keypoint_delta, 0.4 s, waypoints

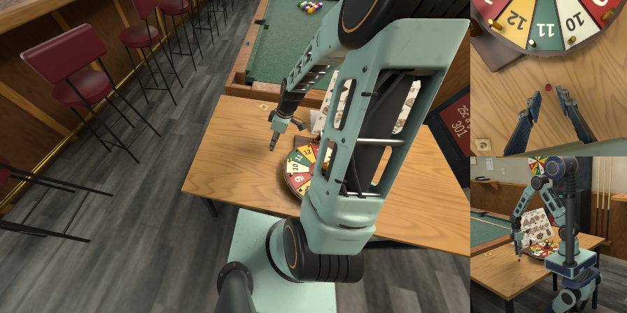R 182 593 437, 0 100 0, -44 0 -90, 38. Base. Camera 660, 0 86 52, 100 0 0

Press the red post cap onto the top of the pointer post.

R501541500500499499500499499 B500500500
